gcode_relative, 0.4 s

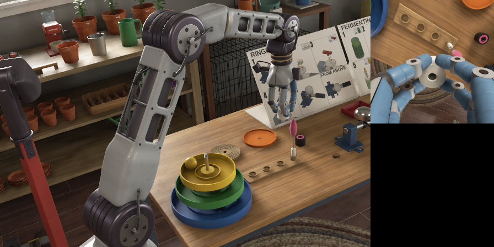R 895 -83 217, 1 -1 -100, 99 12 0, 3, tips 20 -7 144, 18 12 145, -18 16 146, -18 -15 146. Base. Camera -135 -679 835, 63 62 -48, 65 -75 -12

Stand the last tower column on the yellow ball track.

G91 G1 X-109.1 Y42.7 Z4.0 A0.1 B0.1 C-2.9 S0.0
